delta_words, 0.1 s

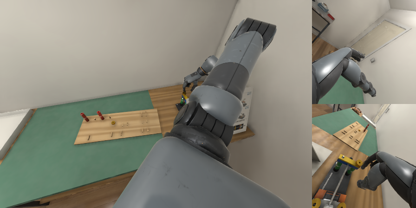R 235 493 590, 0 100 -1, -100 0 -4, 22, tips 17 19 124, 26 73 125, 6 44 74, -13 40 66. L -516 131 -70, -25 2 97, 96 -11 25, 96, tips 17 13 122, 29 -106 123, 6 -107 125, -18 -107 121. Base. Head -57 48. Camera 1478, 0 74 67, 100 0 0

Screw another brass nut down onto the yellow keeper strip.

R left 1 up 1 near 18 tipaway 0 close 2t500500500i499496500m500499500r500500499 L up 1 near 1 tipaway 0 B500500499 E501500
